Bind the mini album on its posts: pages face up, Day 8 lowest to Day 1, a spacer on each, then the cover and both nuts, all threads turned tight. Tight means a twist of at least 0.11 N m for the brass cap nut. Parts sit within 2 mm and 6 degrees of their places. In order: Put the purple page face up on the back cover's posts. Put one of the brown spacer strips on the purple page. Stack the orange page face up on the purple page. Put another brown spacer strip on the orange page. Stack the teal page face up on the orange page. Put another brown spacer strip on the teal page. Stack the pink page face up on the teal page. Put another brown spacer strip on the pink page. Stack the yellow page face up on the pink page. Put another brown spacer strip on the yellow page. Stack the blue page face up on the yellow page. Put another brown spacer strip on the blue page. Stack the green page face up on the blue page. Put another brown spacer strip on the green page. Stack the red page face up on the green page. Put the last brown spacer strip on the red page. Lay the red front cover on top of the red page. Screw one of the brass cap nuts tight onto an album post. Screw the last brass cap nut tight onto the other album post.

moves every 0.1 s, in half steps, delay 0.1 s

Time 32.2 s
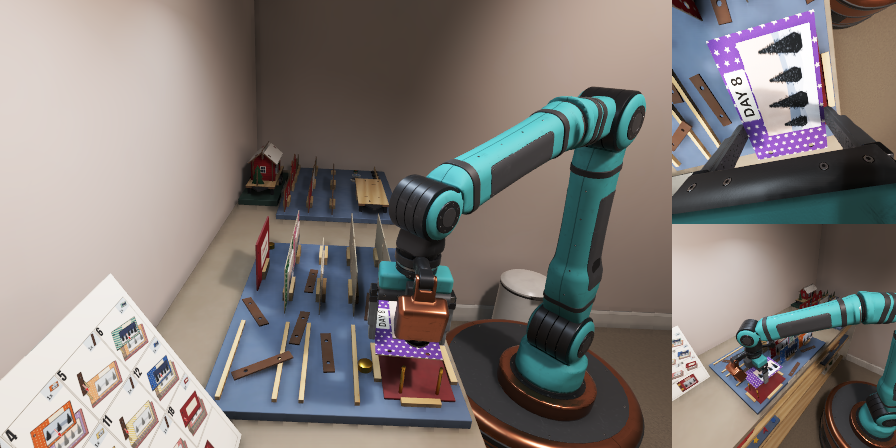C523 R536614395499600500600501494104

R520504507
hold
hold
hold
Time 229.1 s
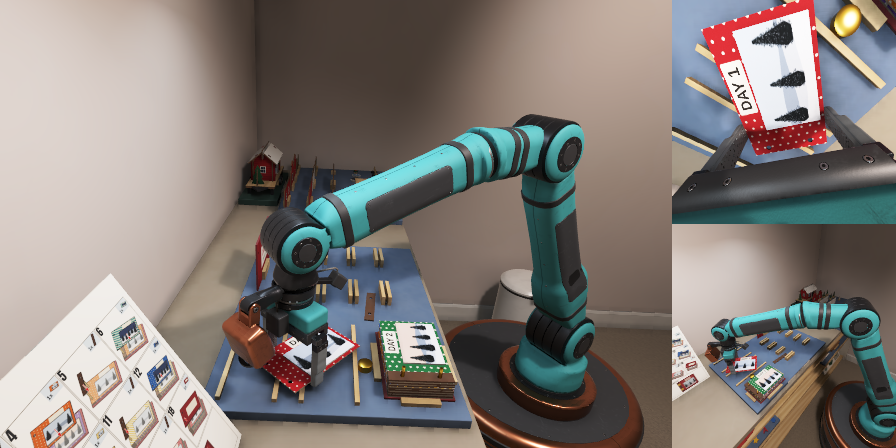C523 R488627392500600500574500432104

R568406478500470500500
R585408471500462500500
R594418473500458500500
R607440481499458498500
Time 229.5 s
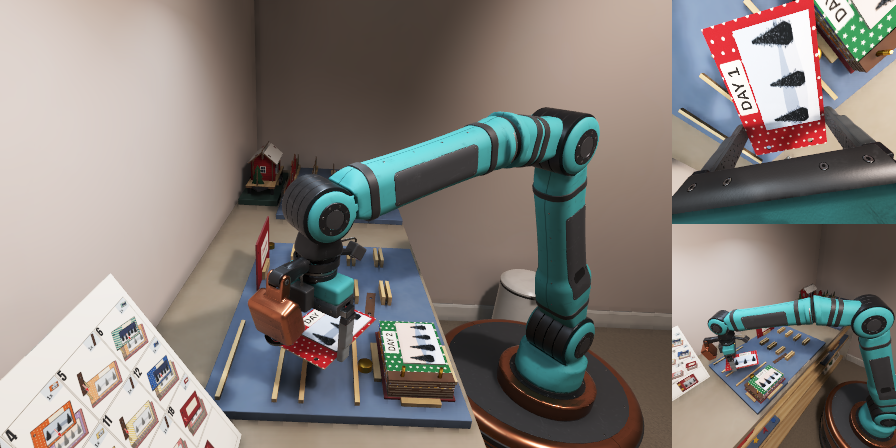C523 R498612389499600501584501446104

R614462491499458498500
R621492507499458498500
R620514519500458500500
R615534532500458500500
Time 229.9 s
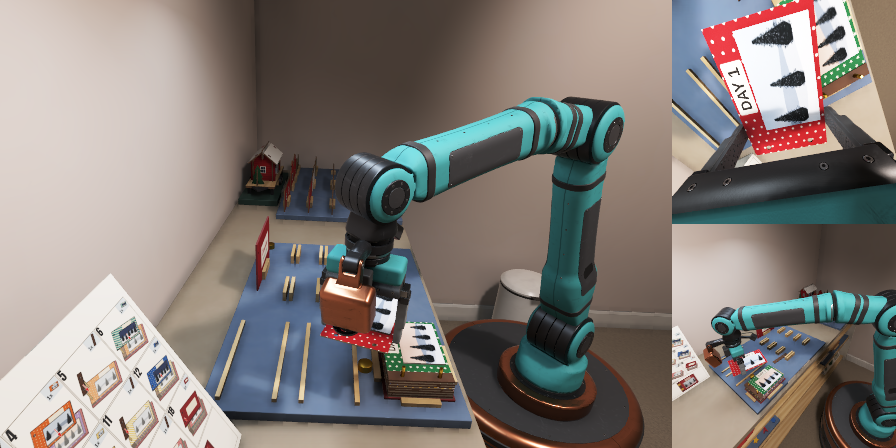C523 R517604386499600500595501469104

R607544539500460500500
R586544535500468498500
R562536527500478498500
R533524516500488498500
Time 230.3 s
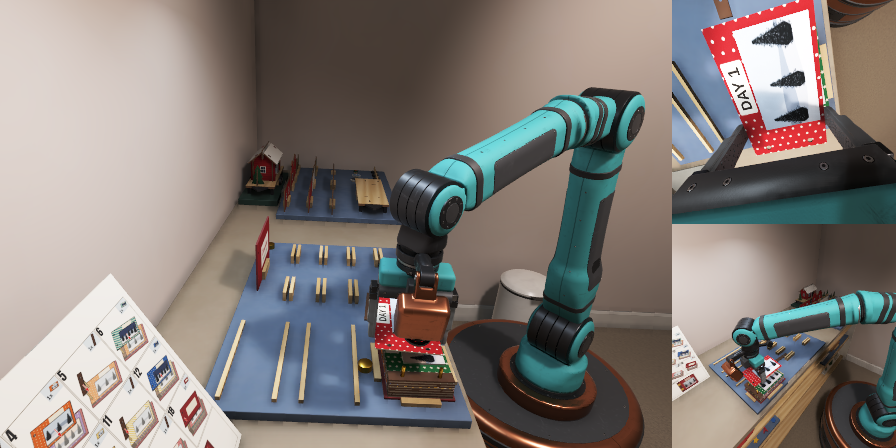C523 R536611392499600500600501493104

hold
R504502504500498500500
R502498502
hold
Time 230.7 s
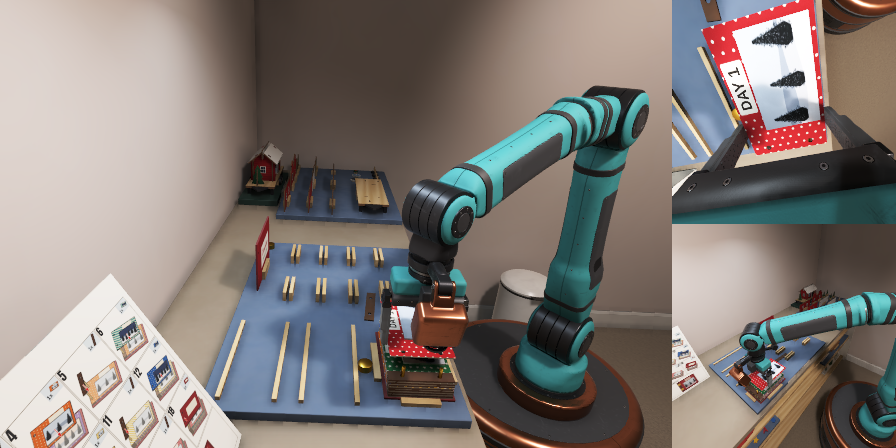C523 R539615394500600500600500499104

hold
R502498498
R500498492
R500500482
R500502478
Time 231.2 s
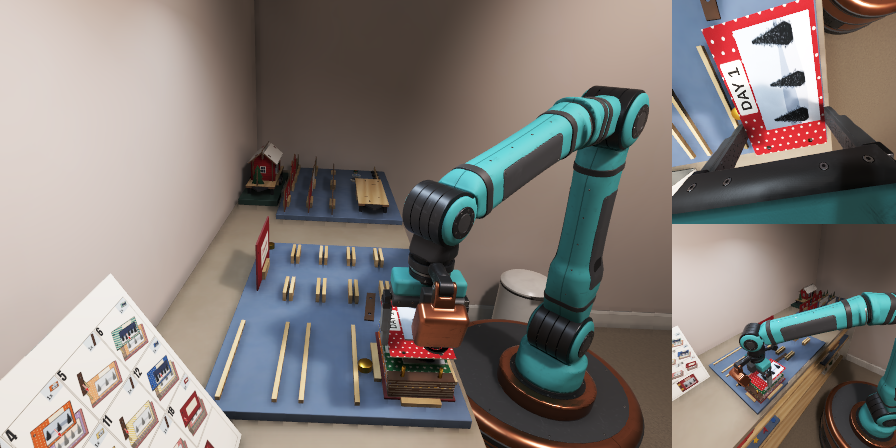C523 R540615393500600500600500499104

R502504480
R502506488
R502510496
R502514500
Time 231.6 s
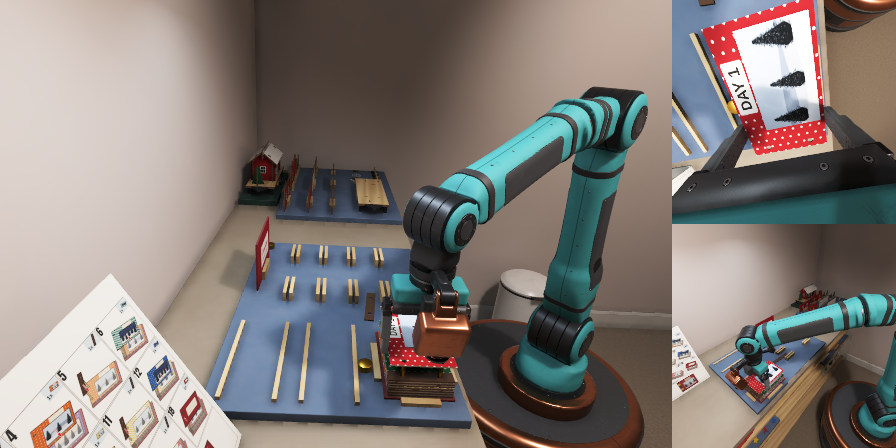C523 R539616389500600500600500499104

R502520502
R502522502500500502500
R502520502
R502514502
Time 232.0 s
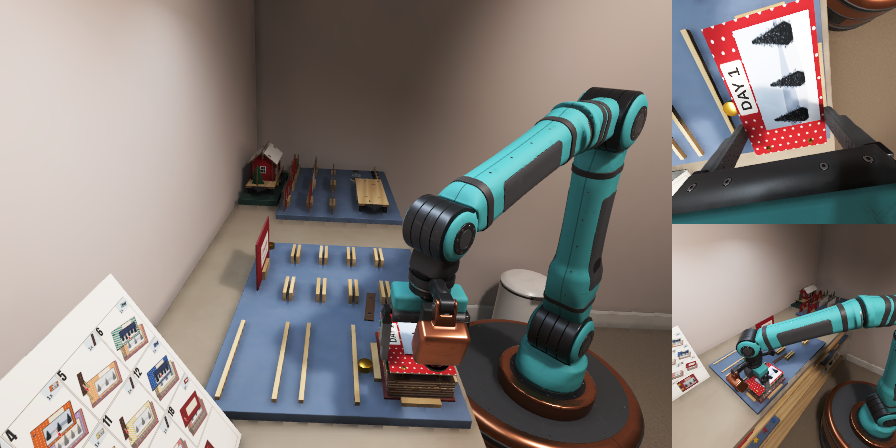C523 R539620389499600500600501499104

R500508502
hold
hold
hold
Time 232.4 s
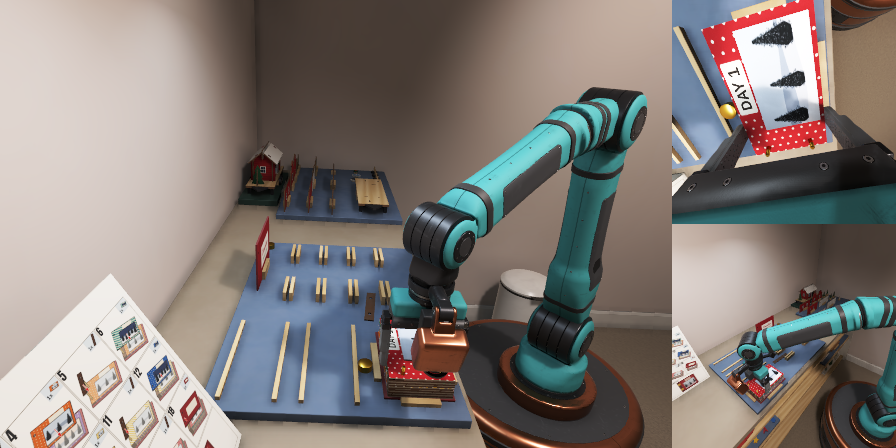C523 R539622389499600500600501499104

R502498502500500500510
hold
hold
hold
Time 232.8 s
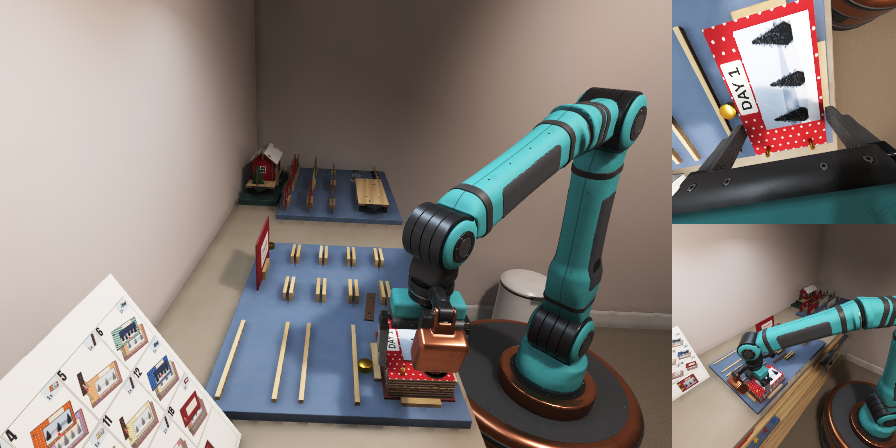C523 R539622389499600500600501499110

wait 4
R502486502
R500474504
R496452520
R490436542500502500460
R481434574500504500460
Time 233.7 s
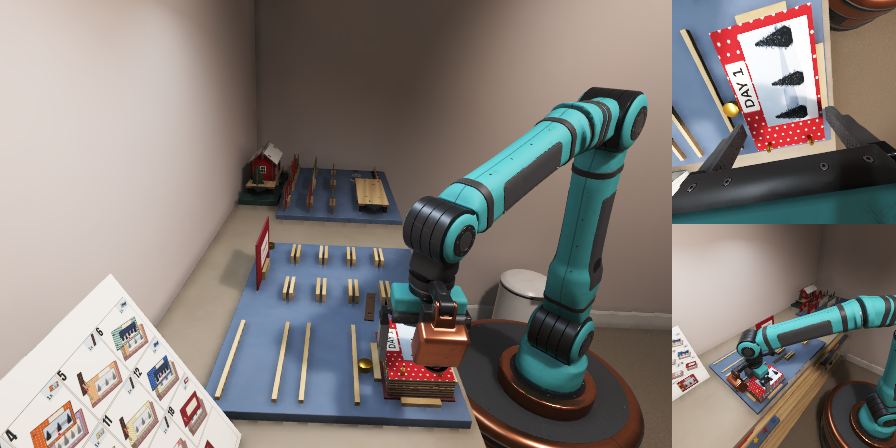C523 R539619390499600500600501499110

R473444602500506500460
R468460621500508500460
R466474627500510500465
R467500625500510500500
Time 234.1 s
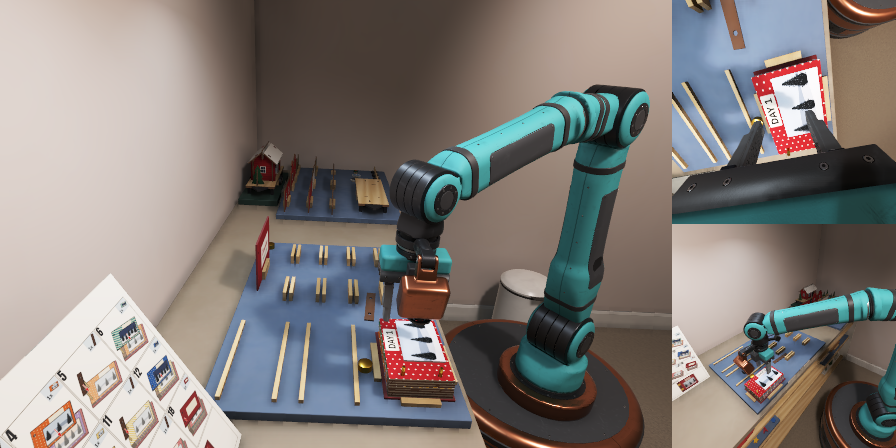C523 R535609405499600500600501496048

R467528622500508500500
R469548619500508500500
R471558613502508500500
R475558593502506500500
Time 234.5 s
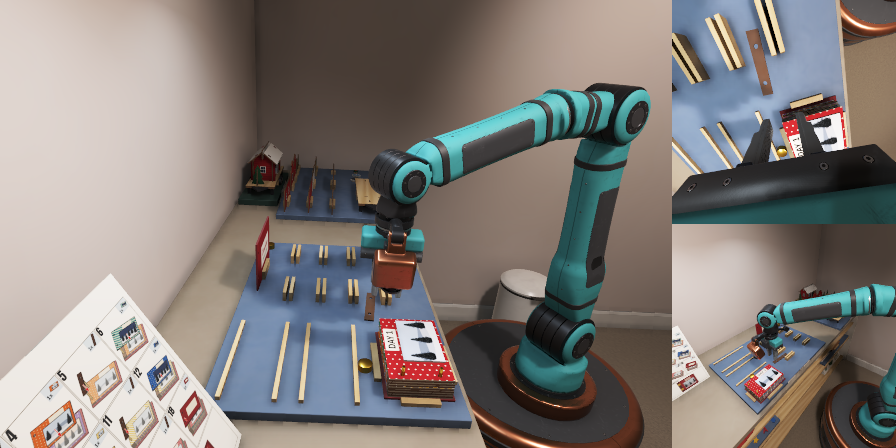C523 R529612427500600499600500490034

R483552568502504500500
R491538539
R498522518
hold
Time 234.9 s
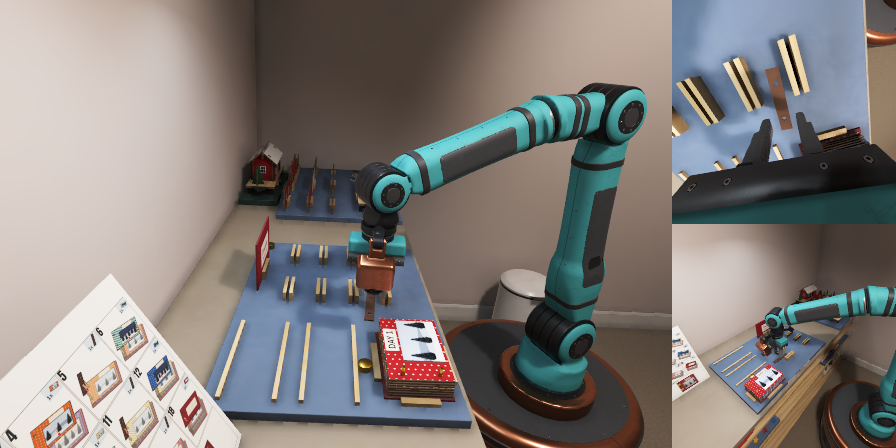C523 R525622440500600500599500487034

hold
hold
R500504502
R500510502
R500522502
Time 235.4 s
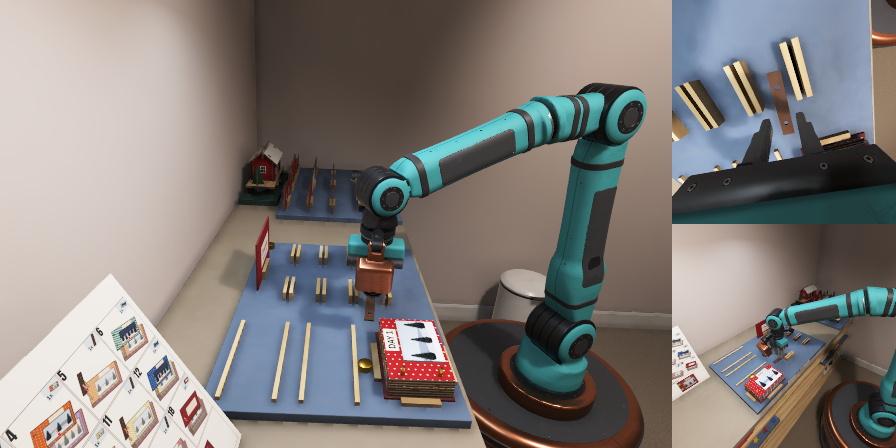C523 R525623440500600500599500487034

R501528504
R501532504
R502528504
R502520502
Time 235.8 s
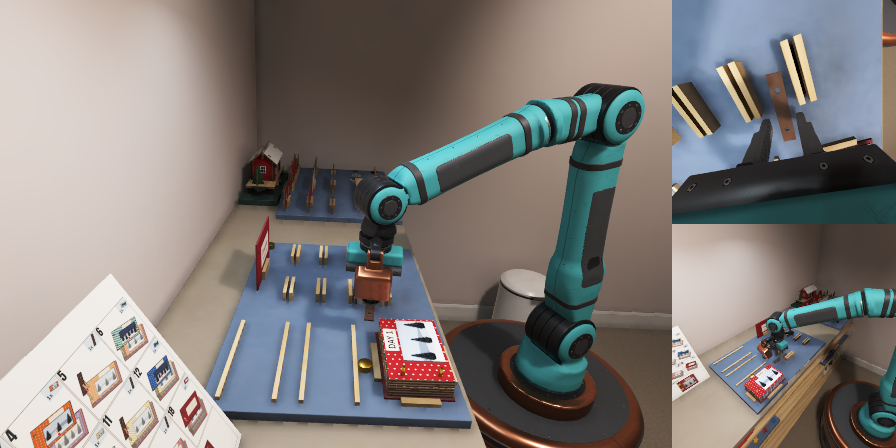C523 R525628441500600500599500487034

R502510502
hold
R502500502
R500498502500502500482
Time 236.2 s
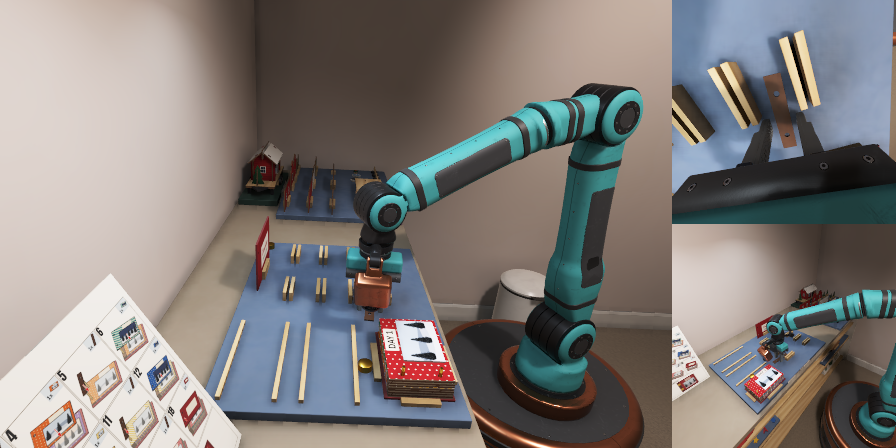C523 R525631441500600500599500487034

hold
hold
hold
R502498502500500500495
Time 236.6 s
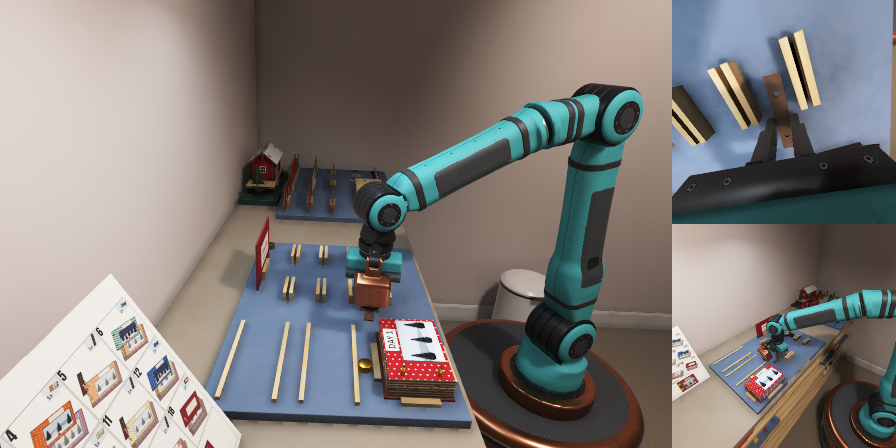C523 R525631441500600500599500486019

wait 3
R502492502
R502482500
R499462496498504500500
R494446489498510500500
R488444473500520500500
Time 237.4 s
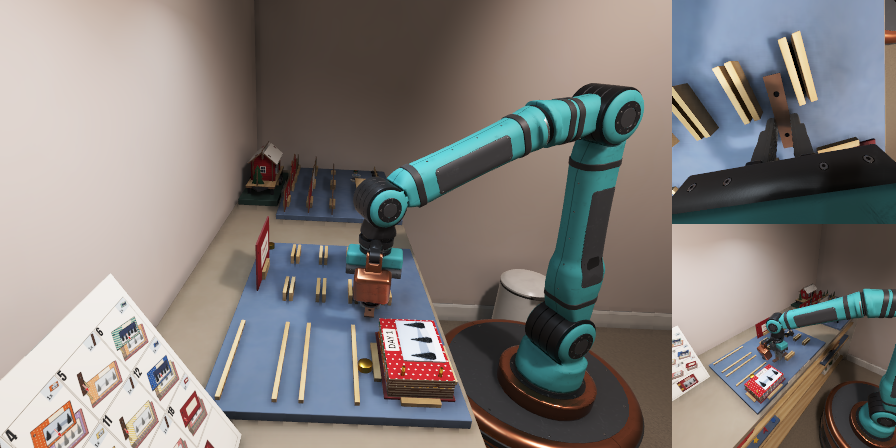C523 R524627440500600500599500485019

R482450460500530500500
R476460450500540500500
R474466445500544500500
R474468443500544500500
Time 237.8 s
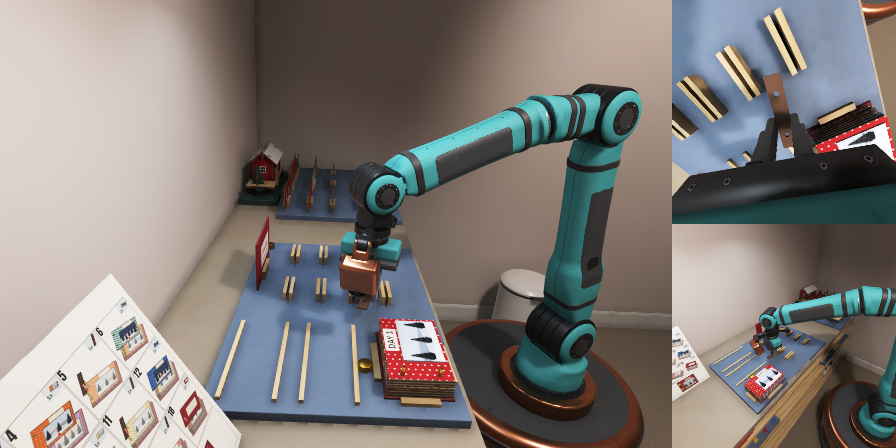C523 R521619433500600500594500467019

R473470442500544500500
R476472440498544501500
R480474440498544501500
R491480439498544501500
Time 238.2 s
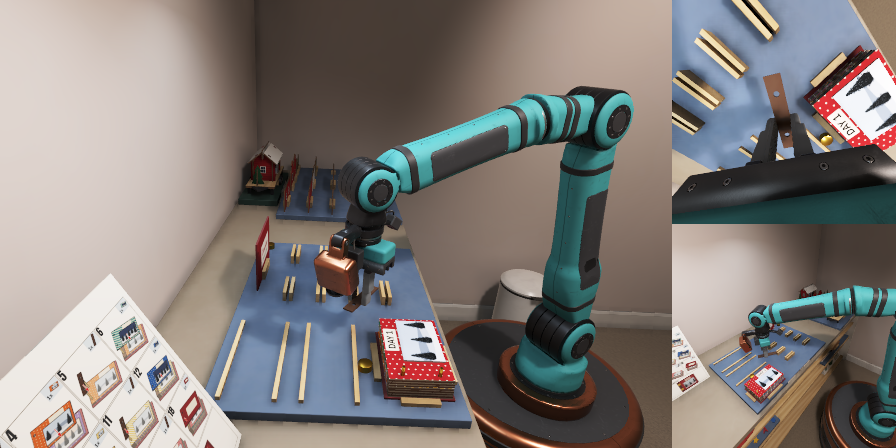C523 R516614422500600500582500442019

R502486436500544500500
R512492434500546500500
R515496434500544500500
R522498437500544500500
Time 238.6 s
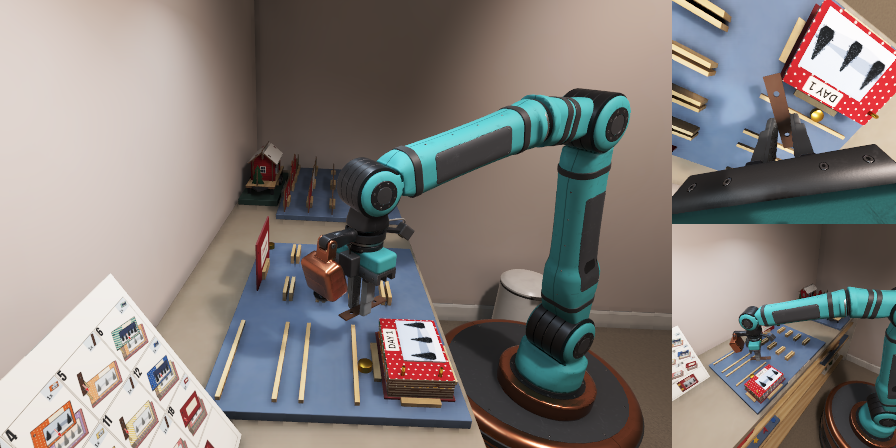C523 R516612411500600500563500422019

R532498441500544500500
R542496446499546502500
R550496452499544502500
R556496456498544499500
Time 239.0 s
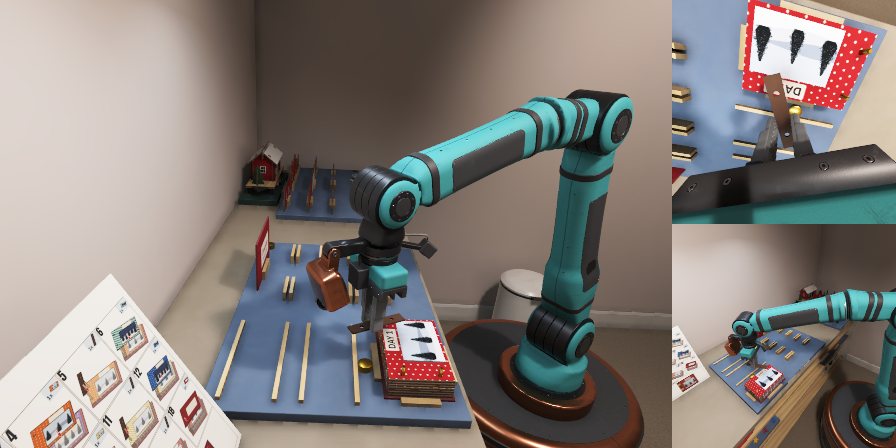C523 R522612400500600500539500408019

R557498458498544499500
R557498459498544499500
R553498459500542500500
R544500467500534500500
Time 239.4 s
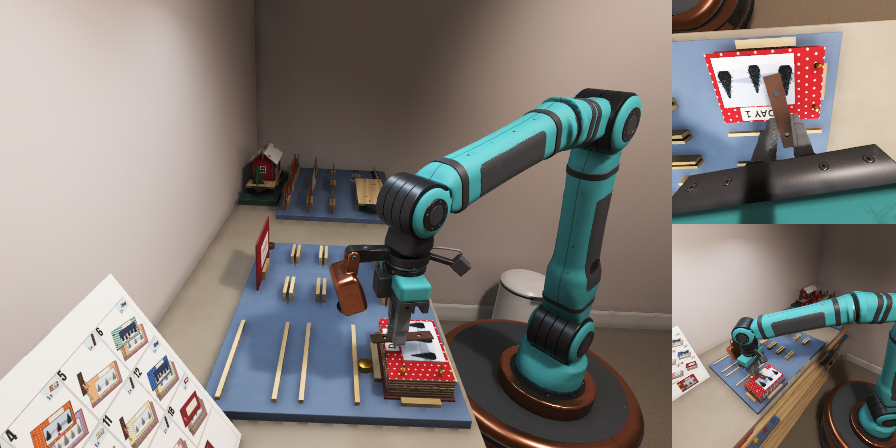C523 R531612392500600500513500401019

R532504477500524500500
R519506489500514500500
R510504496
hold
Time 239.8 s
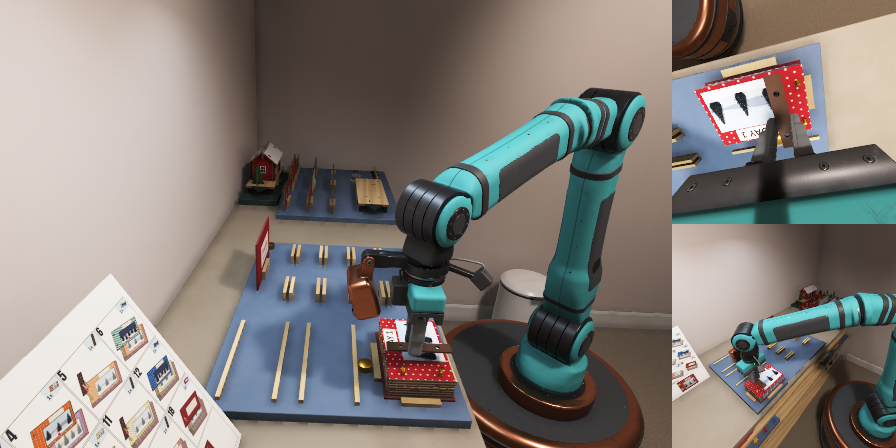C523 R536613388500600500499500400019

hold
hold
R502498496
R502498490
R502498476
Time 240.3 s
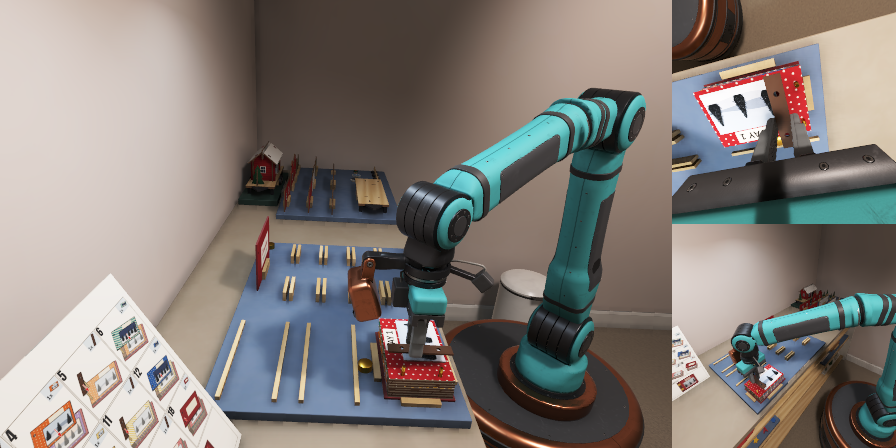C523 R537614387500600500498500400019

R501498468
R501502468
R502506476498498500500
R502510488
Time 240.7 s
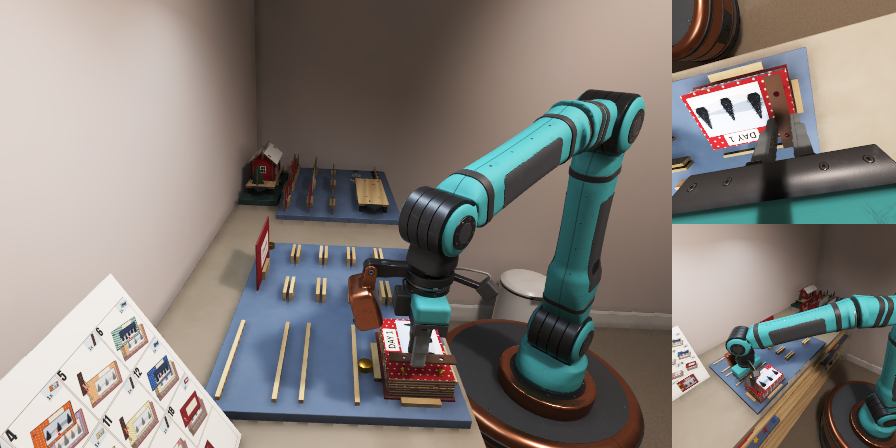C523 R537614382500600500498500400019

R502512496
R502518500
R502522502
R502522502
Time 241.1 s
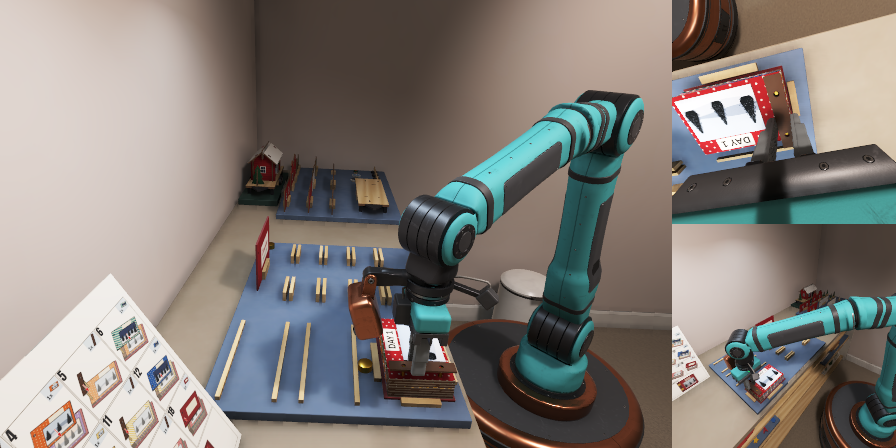C523 R537617381500600500499500400019

R502516502
R502508502
hold
hold
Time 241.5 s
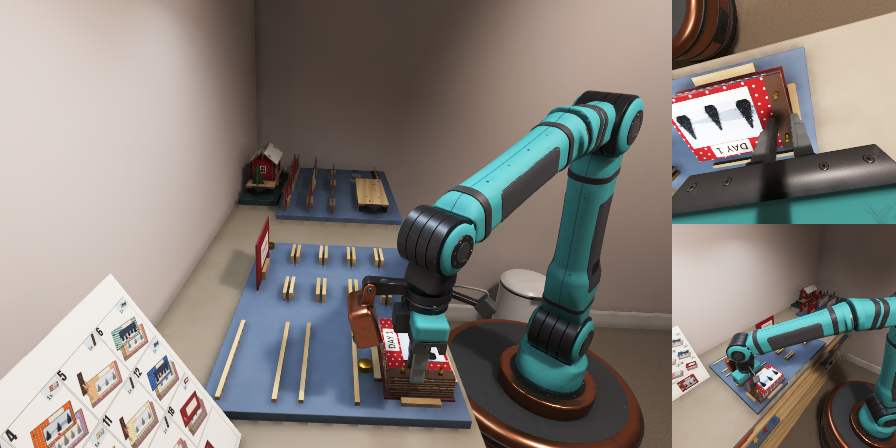C523 R537621381500600500499500400019

hold
R502496502500500500510
R502496502500500500509
hold
hold
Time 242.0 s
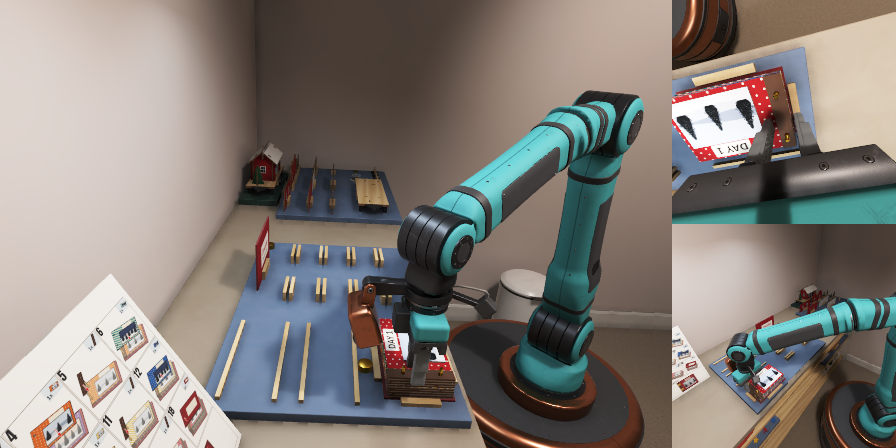C523 R537621381500600500499500400028

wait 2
R500488502
R500472502500500500496
R500442504
R496416508498498500500
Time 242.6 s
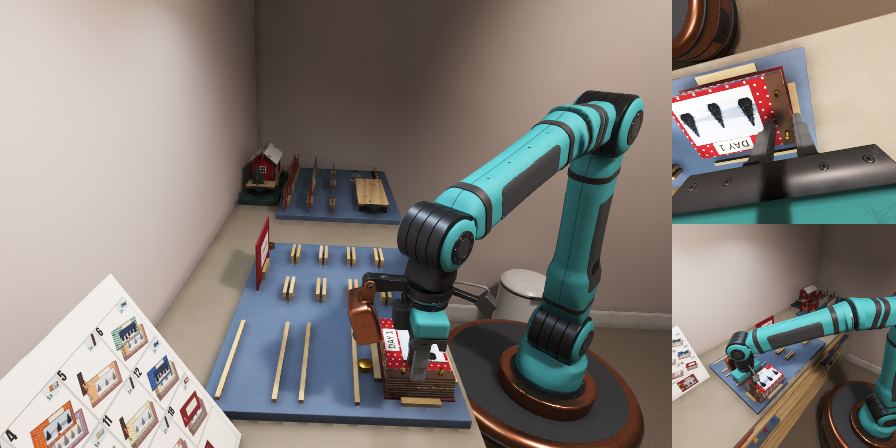C523 R536618381500600500499500400024

R480412524492490500500
R462424540484480500500
R443446559478470502500
R433458571474466505500
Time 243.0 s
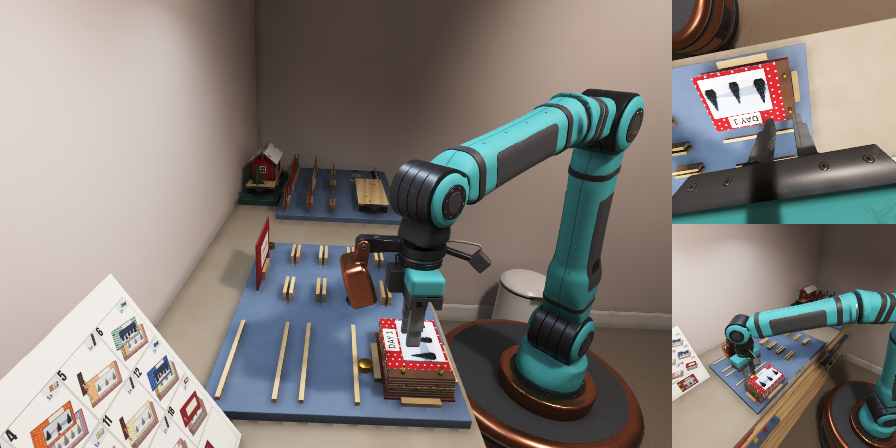C523 R532604385500600494507494400024

R427468578473464508500
R424470577473462508500
R424472578471462510500
R424472579472462511500
